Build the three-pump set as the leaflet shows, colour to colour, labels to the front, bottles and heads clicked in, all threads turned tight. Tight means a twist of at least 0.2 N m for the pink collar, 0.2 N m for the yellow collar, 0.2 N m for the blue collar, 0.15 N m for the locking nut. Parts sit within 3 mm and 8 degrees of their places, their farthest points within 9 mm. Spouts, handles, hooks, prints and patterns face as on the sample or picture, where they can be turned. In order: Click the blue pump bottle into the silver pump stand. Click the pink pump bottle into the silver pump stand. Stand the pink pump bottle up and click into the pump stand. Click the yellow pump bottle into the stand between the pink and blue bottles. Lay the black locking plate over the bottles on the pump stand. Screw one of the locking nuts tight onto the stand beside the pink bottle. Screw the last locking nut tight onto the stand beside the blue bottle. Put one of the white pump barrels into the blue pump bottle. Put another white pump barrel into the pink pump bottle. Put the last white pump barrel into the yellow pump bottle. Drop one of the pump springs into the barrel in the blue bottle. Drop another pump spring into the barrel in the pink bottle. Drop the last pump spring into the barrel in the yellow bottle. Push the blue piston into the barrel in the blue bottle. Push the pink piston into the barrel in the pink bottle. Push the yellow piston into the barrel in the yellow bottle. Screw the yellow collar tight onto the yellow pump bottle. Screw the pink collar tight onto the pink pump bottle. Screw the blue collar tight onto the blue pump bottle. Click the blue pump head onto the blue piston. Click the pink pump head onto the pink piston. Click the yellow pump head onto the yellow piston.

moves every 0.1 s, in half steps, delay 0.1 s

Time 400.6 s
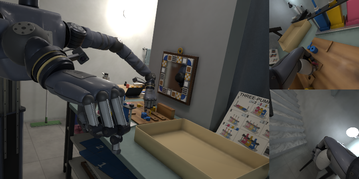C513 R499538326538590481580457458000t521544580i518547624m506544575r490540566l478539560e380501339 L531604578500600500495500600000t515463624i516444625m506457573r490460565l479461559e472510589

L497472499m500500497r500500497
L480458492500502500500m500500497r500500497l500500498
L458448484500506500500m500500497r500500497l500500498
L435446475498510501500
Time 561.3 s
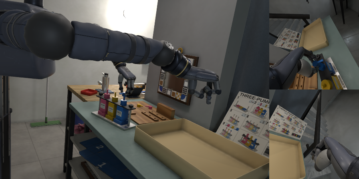C513 R565538417543590506590457510000t521544580i518547624m506544575r490540566l478539560e460502361 L496567529501600499420501560016t515468624i524436625m506437624r490458556l478458551e436493609

hold
L501510502t502478492i498512496m499511496
L499518503t503470487i497516494m499514493r500499500
L499522503m499515494
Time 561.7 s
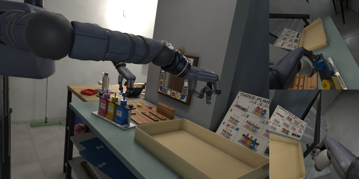C513 R565538417543590506590457510000t521544580i518547624m506544575r490540566l478539560e460502361 L496567529501600499420501560016t515468624i524437625m506437624r490458556l478458551e436493609

L499524503t504469487i497517494m500515494
L499528503
L499530503
L499526503t504468485i498516494
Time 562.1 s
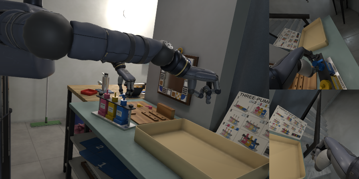C513 R565538417543590506590457510000t521544580i518547624m506544575r490540566l478539560e460502361 L496570529502600498420502560015t515468624i523437625m505438624r490457556l478458551e436495609

hold
hold
hold
L498516505
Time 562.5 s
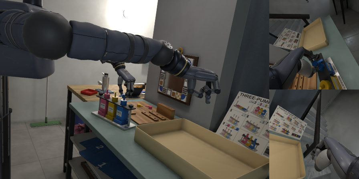C513 R565538417543590506590457510000t521544580i518547624m506544575r490540566l478539560e460502361 L496570528502600498420503560015t516467623i524437625m506437624r490457556l478458551e437495609

L498506505
L499498503
L499490503
hold
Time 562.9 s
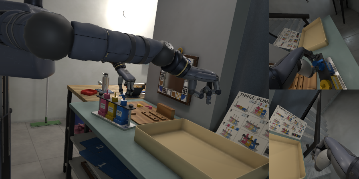C513 R565538417542590506590457510000t521544580i518547624m506544575r490540566l478539560e460502361 L496569529501600499420502560015t516467623i524437625m506437625r490457556l478458551e436495609

hold
L499494498
hold
Lt502476491i498512496m500512495
